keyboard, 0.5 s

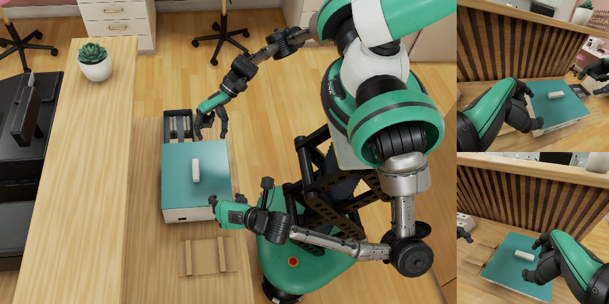R -34 890 705, 5 86 -51, -100 1 -6, 32, tips 15 14 124, 15 79 125, 6 43 74, -10 40 66, -21 39 60. L 11 916 509, -7 67 74, 100 0 10, 32, tips 15 -14 124, 15 -79 125, 6 -43 74, -10 -40 66, -21 -39 59. Base. Camera 1134, 2 81 59, 100 -2 0

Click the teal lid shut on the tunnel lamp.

esc
